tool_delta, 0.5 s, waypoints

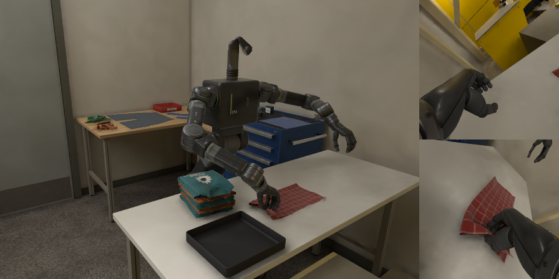R 250 668 1209, 3 100 3, 76 -4 64, 1, tips 17 44 120, 21 58 124, 4 61 124, -13 60 122, -28 62 109. L 681 495 1503, 11 99 -14, -59 17 79, 39, tips 14 -20 125, 21 -74 125, 4 -74 125, -12 -74 121, -28 -77 109. Base. Camera 1482, 0 29 96, 100 -2 0

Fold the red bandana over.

R500506501500500500499t500507497i500494498m500496499r500497500l501496500 L500500500500500500501t500500500i500501500m500501500l500500500 B500500500
